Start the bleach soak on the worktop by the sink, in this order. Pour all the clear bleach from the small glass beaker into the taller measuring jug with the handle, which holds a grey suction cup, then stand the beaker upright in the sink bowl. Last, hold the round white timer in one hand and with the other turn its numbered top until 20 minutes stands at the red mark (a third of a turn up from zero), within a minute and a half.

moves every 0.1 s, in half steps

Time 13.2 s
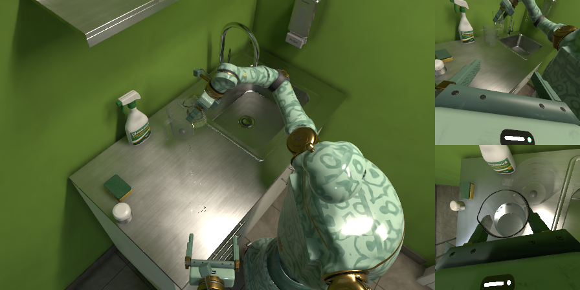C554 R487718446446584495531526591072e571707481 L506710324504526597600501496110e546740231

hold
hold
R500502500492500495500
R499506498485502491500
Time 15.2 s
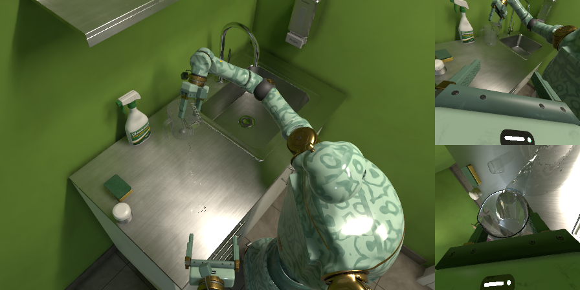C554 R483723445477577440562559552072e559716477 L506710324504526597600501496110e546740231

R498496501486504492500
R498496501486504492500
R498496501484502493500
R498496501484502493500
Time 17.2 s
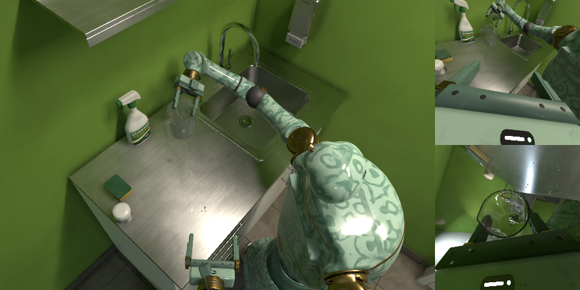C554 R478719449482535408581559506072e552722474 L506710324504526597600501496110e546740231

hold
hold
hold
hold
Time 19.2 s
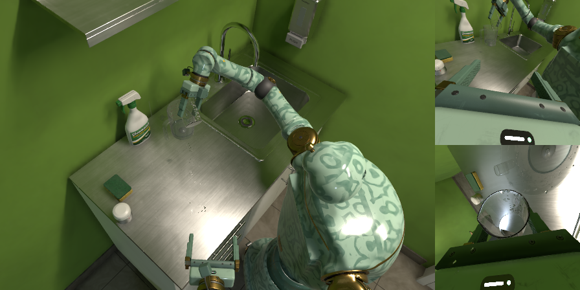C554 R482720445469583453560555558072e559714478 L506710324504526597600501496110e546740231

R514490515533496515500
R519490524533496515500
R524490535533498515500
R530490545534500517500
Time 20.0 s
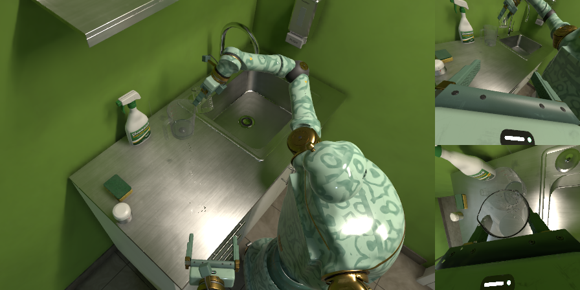C554 R495718466449586496548532582072e587695482 L506710324504526597600501496110e546739231

R559520581530500515500
R560526583527500514500
R560532583523500511500
R560536578522500510500e582508473
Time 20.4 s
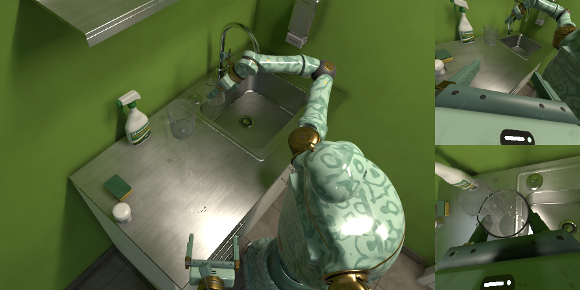C554 R508725484441580513545520587072e610689476 L506710324504526597600501496110e546739231

R559544577522500510500e573518474
R554552573520500509500
R548562564517500508500
R542572557517500508500
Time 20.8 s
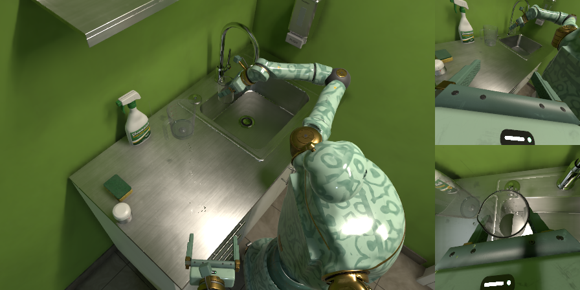C554 R520738499435572523543510589072e625693471 L506710324504526597600501496110e546739231

R532584544514500508500
R523592530512502504500e514536496
R515596517509502504500e505546501
R507600507507500503500e499552505
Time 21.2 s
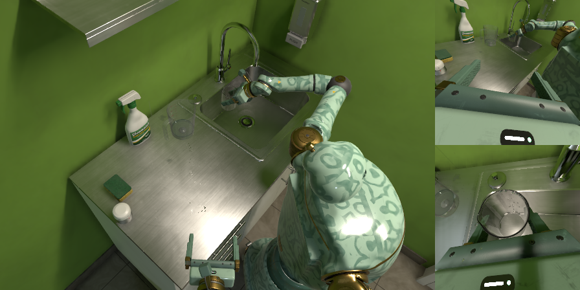C554 R524758505432567530544504590072e629702470 L506710324504526597600501496110e546740231

R502602503507500503500
R501600502505500501500
R500592500504500502500
R499586498
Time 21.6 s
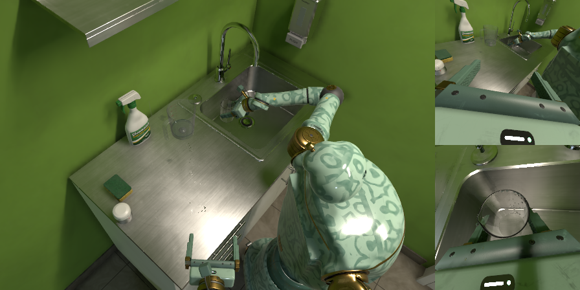C554 R524780505431565532543502590072e627716471 L506710324504526597600501496110e546739231

R502576499503500501500
R502566499
R502558499
R502552499
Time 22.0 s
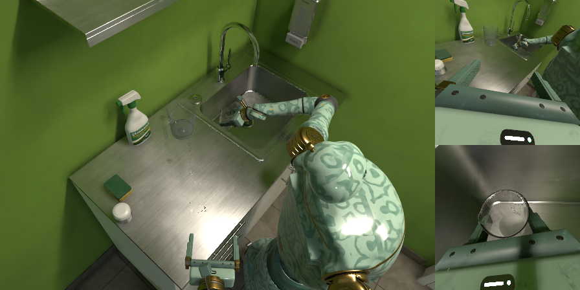C554 R524795505431565533543501590072e625728469 L506710324504526597600501496110e546739231

R503542501
R503528501
R502514499
hold
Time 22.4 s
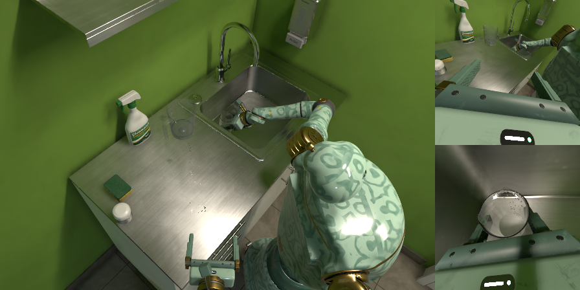C554 R524801505431565533543501590072e624732468 L506710324504526597600501496110e546739231

hold
hold
R500500500
R500504500
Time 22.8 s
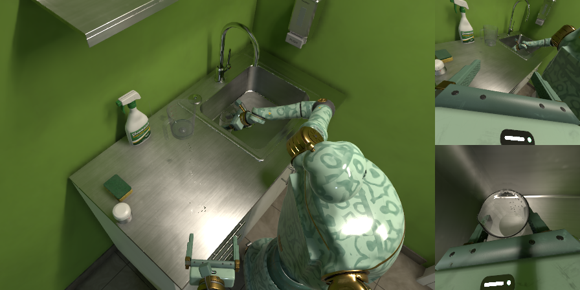C554 R524801505431565533543501590072e624733468 L506710324504526597600501496110e546740231

R500506500
R503506501
R503508501e503512493
R500508500e501522490
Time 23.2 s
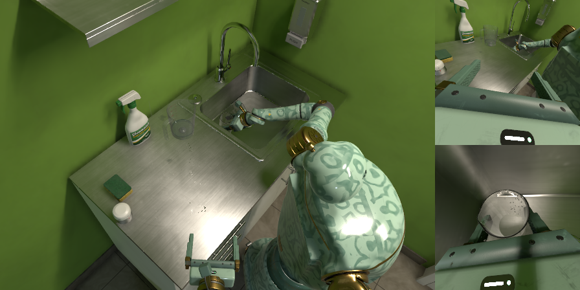C554 R524802505431564533543500590072e624734467 L506710324504526597600501496110e546740231

R502498499e499494503
hold
hold
hold
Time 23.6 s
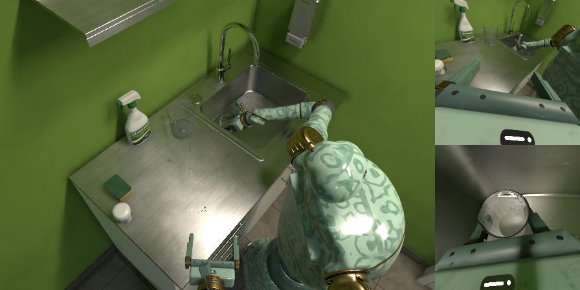C554 R524802505431565533543501590072e624734468 L506710324504526597600501496110e546739231

hold
hold
R500500500500500500528
hold
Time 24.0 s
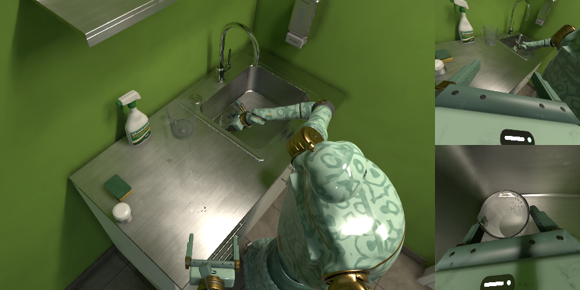C554 R524802505431565533543501590100e623734468 L506710324504526597600501496110e546739231

hold
hold
R500496500
R503482498
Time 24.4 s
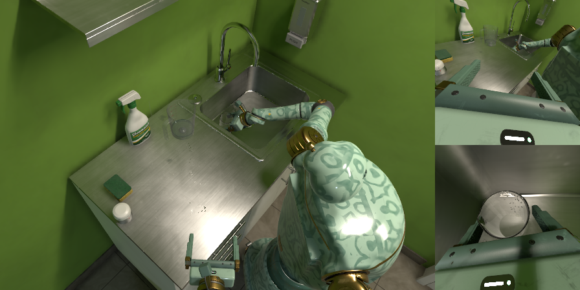C554 R524801505431565533543501590100e623734468 L506710324504526597600501496110e546739231

R507464496
R510446496
R511430495
R514418492
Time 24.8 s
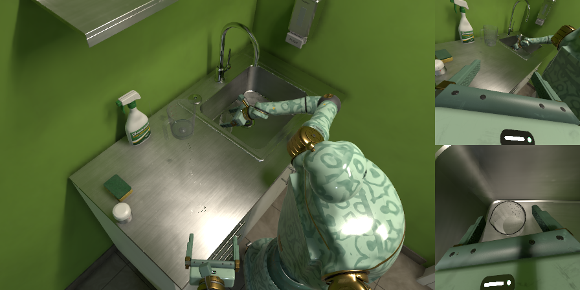C554 R526789504431565533543501590100e627726468 L506710324504526597600501496110e546739231

R517410490501498497500
R520404490500496496500
R517404485500494496497
R502412466499496494497
